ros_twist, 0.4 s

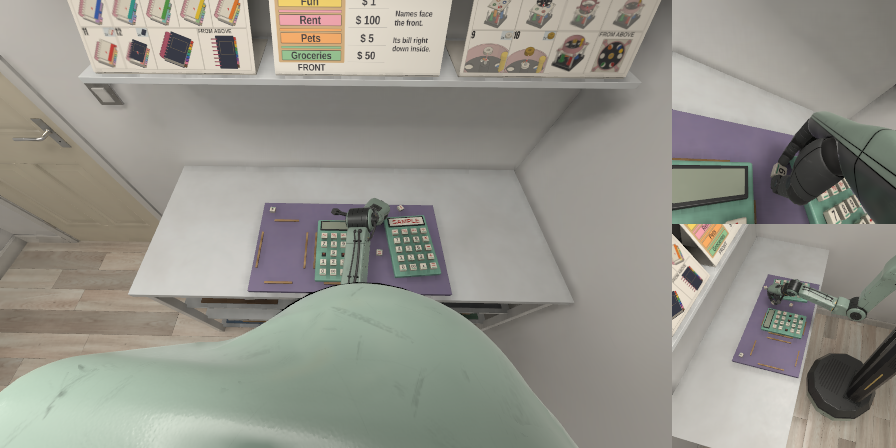R 649 62 905, 9 -2 -100, 96 -26 10, 6, tips 19 37 148, 21 73 149, 8 52 87, -13 49 77. Base. Camera 96 21 1754, 50 16 -85, 31 -95 0

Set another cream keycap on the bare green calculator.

twist: {linear: {x: -0.012, y: 0.004, z: 0.054}, angular: {x: -0.01, y: 0.01, z: 0.59}}
gripper: {position: 0.000}
thumb: {thumb_x: 0.001, thumb_y: 0.003, thumb_z: -0.001}
index: {index_x: 0.000, index_y: -0.002, index_z: 0.000}
middle: {middle_x: 0.000, middle_y: 0.000, middle_z: -0.014}
ring: {ring_x: 0.000, ring_y: 0.001, ring_z: -0.009}
cmd_vel: {linear: {x: 0.000, y: 0.000}, angular: {z: 0.000}}
